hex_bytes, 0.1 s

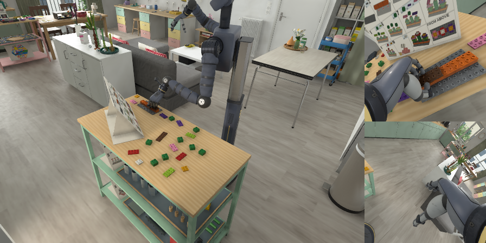R -21 429 1921, 0 100 0, -92 0 38, 96, tips 15 -12 123, 21 106 124, 4 106 125, -13 107 122, -28 104 102. L -191 864 1416, -10 99 10, 71 0 71, 16, tips 17 -25 107, 18 -67 108, 6 -45 62, -10 -42 56, -22 -41 51. Base. Camera 893, 1 57 82, 100 -3 0

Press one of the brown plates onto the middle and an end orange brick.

8008008008008008000008008008008008008008008008008008008008008008008037F980A800800800FDA800800800800800800800800800800800800800800800800800800
